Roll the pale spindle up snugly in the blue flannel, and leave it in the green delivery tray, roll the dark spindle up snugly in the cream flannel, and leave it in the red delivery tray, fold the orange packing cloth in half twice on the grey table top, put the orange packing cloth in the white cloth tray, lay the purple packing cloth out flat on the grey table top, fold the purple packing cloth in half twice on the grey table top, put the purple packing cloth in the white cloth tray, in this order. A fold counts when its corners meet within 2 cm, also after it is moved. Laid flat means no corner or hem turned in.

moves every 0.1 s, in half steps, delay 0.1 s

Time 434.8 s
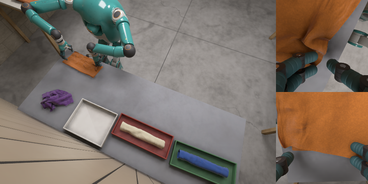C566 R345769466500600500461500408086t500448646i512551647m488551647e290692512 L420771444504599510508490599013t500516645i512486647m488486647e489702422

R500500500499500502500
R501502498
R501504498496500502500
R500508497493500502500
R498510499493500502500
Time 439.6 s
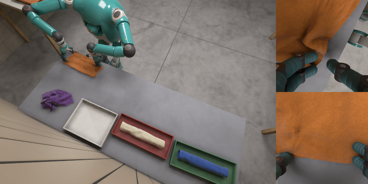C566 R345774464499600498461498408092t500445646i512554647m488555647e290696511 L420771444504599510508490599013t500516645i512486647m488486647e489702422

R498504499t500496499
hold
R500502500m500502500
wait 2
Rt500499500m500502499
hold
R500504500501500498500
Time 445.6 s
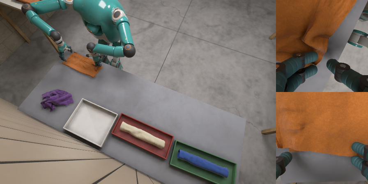C566 R343770463499600500461500408089t500446646i512552647m488552647e290694511 L420771444504599510508490599013t500516645i512486647m488486647e489702422

R499506502t500502500m500496500
R500506500t500504500m500497500
R500508500t500504500
R500510500t500504500i500499500
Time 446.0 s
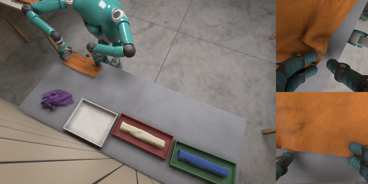C566 R343771463497600500461499408083t500448646i512548647m488548647e290694511 L420771444504599510508490599013t500516645i512486647m488486647e489702422

R500512500t500502500i500497500m500497500
R500512500t500500499i500499500m500499500
R500508500t500503500i500497500m500497500
R500506500t500501500i500501500m500501500
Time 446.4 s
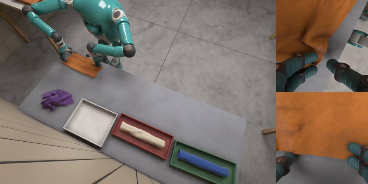C566 R343773463497600501461499408078t500451646i512546647m488546647e291696510 L420771444504599510508490599013t500516645i512486647m488486647e489702422

Ri500501500m500501500
Rm500501500
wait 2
R500502500
R500504500
Ri500502500
hold
R500506500
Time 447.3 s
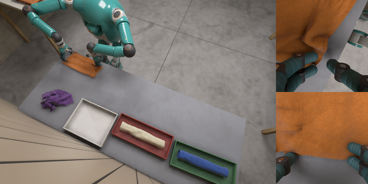C566 R343774463497600500461499408077t500452646i512546646m488547647e291696510 L420771444504599510508490599013t500516645i512486647m488486647e489702422

hold
Rm500501500
R500504500
hold
Ri500502501
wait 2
R500504500500500500500
R500506500
R500506500500500500500
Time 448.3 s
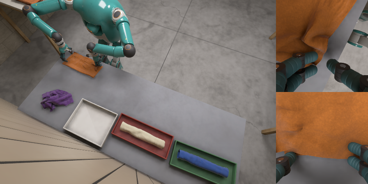C566 R343774464497600499461498408078t500452646i512547647m488547647e290696510 L420771444504599510508490599013t500516645i512486647m488486647e489702422

Ri500502500
R500504500
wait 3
Rt500499500i500502500
R498506499i500503500
Rt500498500m500501500
Rt500498500i500504500
R498504499t500497500m500502500
Ri500505500m500502500
R498506499t500496500i500505500m500503500
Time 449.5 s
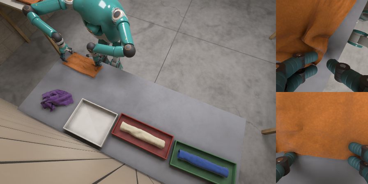C566 R343774463497600499461498408080t500451645i512548647m488548647e290696511 L420771444504599510508490599013t500516645i512486647m488486647e489702422

Ri500505500m500502500
R498504499m500501500
Rt500497500
hold
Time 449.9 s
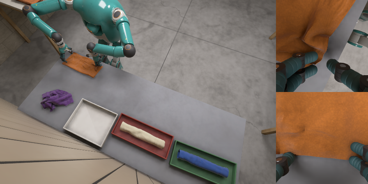C566 R343774463497600499461498408084t500449645i512551647m488549647e290696510 L420771444504599510508490599013t500516645i512486647m488486647e489702422

Ri500502500
Ri500501500
Rt500497500m500501500
R500506500
Rt500496500m500502500
R500506500
Rt500496500i500502500m500503500
R500504500
Rt500496500i500503500m500503500
R498506499
Ri500503499
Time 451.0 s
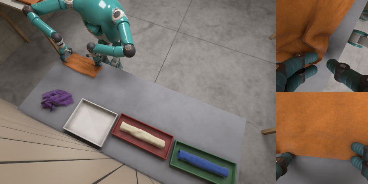C566 R343774462497600499461498408088t500447646i512552647m488552647e291696510 L420771444504599510508490599013t500516645i512486647m488486647e489702422

hold
hold
Ri500501500
hold
Ri500499501
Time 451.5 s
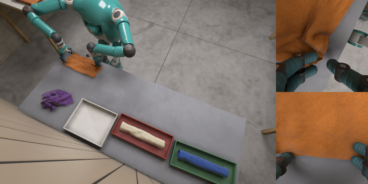C566 R343774462497600500461499408090t500446645i512554646m488553647e291696510 L420771444504599510508490599013t500516645i512486647m488486647e489702422

Ri500500501
hold
R500504500m500502499
Rt500497500
R498506499i500501500m500503500
Rm500501501
Rt500497500i500503500
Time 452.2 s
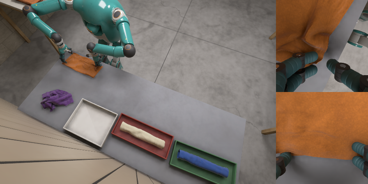C566 R342774462497600499461498408092t500444645i512553647m488555646e291696510 L420771444504599510508490599013t500516645i512486647m488486647e489702422

R500504500502500501500m500499500
R498506499i500504500
hold
hold
Ri500505499m500501500
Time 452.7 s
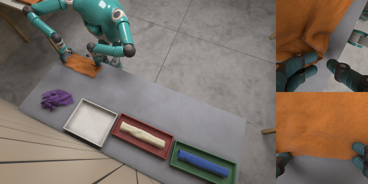C566 R342774462497600500461498408094t500443646i512553647m488554647e291696510 L420771444504599510508490599013t500516645i512486647m488486647e489702422

Ri500506499
R498504499t500498499i500506499m500502500
R498504499i500505500
R498506499t500498500i500504500m500502500
Rt500498500m500502500
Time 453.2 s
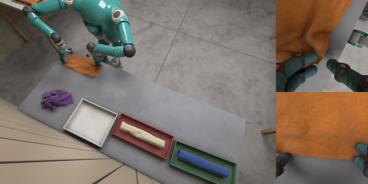C566 R342774462497600500461499408097t500442645i512558646m488555647e291697509 L420771444504599510508490599013t500516645i512486647m488486647e489702422

R498504499t500498500i500503500m500503500
Rt500498500
R498506499
hold
Rt500499501i500501500
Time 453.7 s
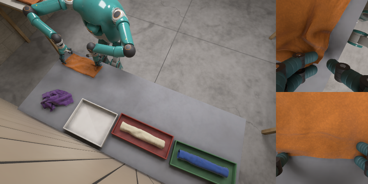C566 R342774461497600500461499408101t500440645i512559646m488558647e291697509 L420771444504599510508490599013t500516645i512486647m488486647e489702422

Rt500500501
hold
Ri500501500
L500502500498500496500
Rt500504501i500497501m500497501 L499502502499500492500
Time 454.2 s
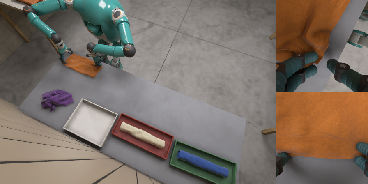C566 R342774461497600500461499408101t500440646i512559646m488558647e291697509 L420771444504599510508490599013t500516645i512486647m488486647e489702422

Rt500508501i500494501m500494501 L497502500499502492500
L497502500499502492500
Ri500494501 L499504502498502490500
L497504500498500490500
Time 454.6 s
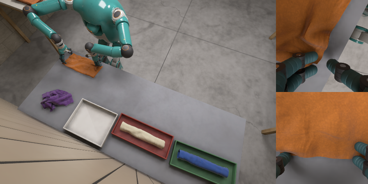C566 R342774461497600500461499408095t500444646i512556647m488555647e291697509 L420771445511599509508490599013t500516645i512486647m488486647e485703421

Rt500503500i500498500m500498500 L498502499500500490500
Rt500501500m500499500 L497502500500502490500
hold
L500502500
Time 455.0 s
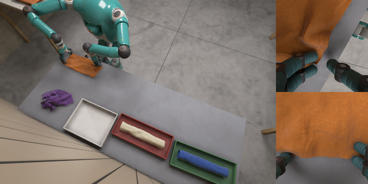C566 R342774461497600500461499408093t500444646i512556647m488554647e291697509 L419772445518598508508490599013t500516645i512486647m488486647e480703421

hold
Ri500499500
hold
Rt500500499m500500499
hold
L500502500
Rt500501500
Rt500501501m500499500
hold
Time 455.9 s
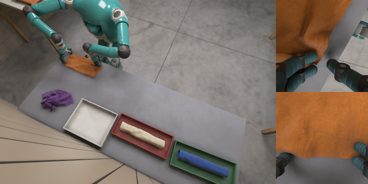C566 R342774461497600500461498408093t500444645i512556647m488554646e291697509 L419772445518598508508490599013t500516645i512486646m488486647e480703421

hold
Li500499500
hold
L501502498
L503502497i500499501
L504502495
L504502495i500498501
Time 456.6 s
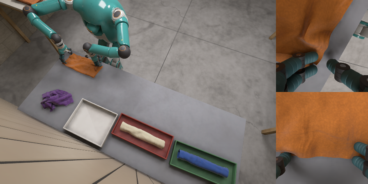C566 R342774461497600500461499408093t500444645i512556647m488554646e291697509 L420772444518598508508490599012t500516645i512486646m488486647e480703421

L504502495
L505502494
L505500494
L504500495i500496502
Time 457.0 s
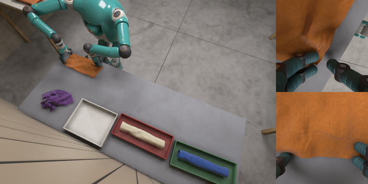C566 R342774461497600500461499408093t500444645i512556647m488554646e291697509 L421772444518598508509490599012t500516645i512487646m488486647e481703421

L504502495
L504502495i500496502
L504502495
R499506502500500500500
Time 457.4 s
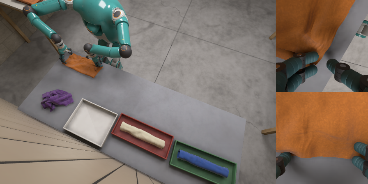C566 R342774461497600500461499408093t500444645i512556647m488554646e291697509 L422772443518598508508490599012t500516645i512487646m488486647e483703421

L501502498
Li500495501
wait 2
Li500495502
L501502498
L503502497
L503502497
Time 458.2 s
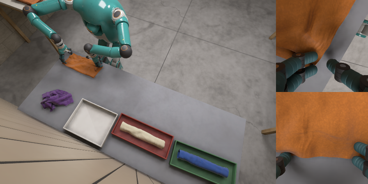C566 R342774461497600500461499408093t500444645i512556647m488554646e291697509 L422772442518598508508490599013t500516645i512486646m488486647e483703421

L504502495
L502502494
L502502494
L502502494
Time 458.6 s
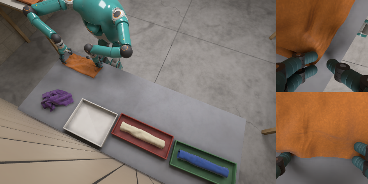C566 R342774461497600500461499408093t500444645i512556647m488554646e291697509 L423772442518598508509490599013t500516645i512486647m488486647e484702421

L504502495
hold
L503502497
hold
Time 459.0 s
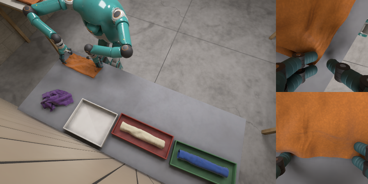C566 R342774461497600500461499408093t500444645i512556647m488554646e291697509 L423772441518598508508490599013t500516645i512485647m488486647e484702421

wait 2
R500502500 L498498499
R500498500 L498492499
R499490502 L500486500
R499482502 L500480500i500501500
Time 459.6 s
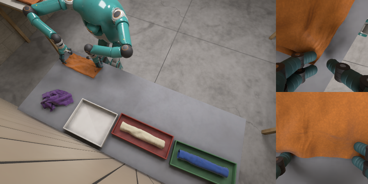C566 R342774461497600500461499408093t500445646i512555647m488554646e291697509 L423771441518598508508490599014t500516645i512483648m488486647e484702421

R500476500 L500476500i500503499
R500474500t500496500i500503500m500504500 L501476498
R499472502 L503474500i500503499
R496474502 L503472500
